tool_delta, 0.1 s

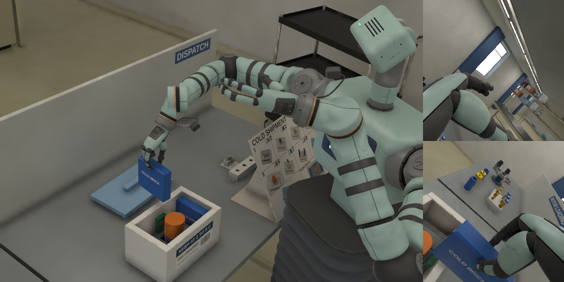R -100 909 1267, 0 100 0, -70 0 -72, 15, tips 13 18 105, 13 53 105, 6 38 52. L 98 458 939, -63 -8 77, 77 9 64, 81, tips 13 10 103, 18 -89 104, 3 -89 105. Base. Camera 2036, 4 54 84, 100 -7 0

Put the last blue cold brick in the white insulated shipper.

R536528492499501495485t503531489i506471485m500500500 L500500499 B500500500
